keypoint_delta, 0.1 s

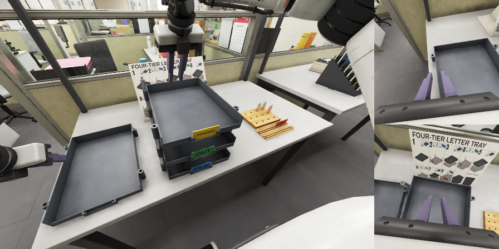R -44 182 483, -15 92 37, 92 0 39, 28. L -449 378 248, -23 81 54, 92 0 39, 28. Base. Head -21 41. Camera 457, 0 66 75, 100 0 0

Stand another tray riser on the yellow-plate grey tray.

R561501520502500498502500498 L500500500500500500500500500 B500500500 E499500
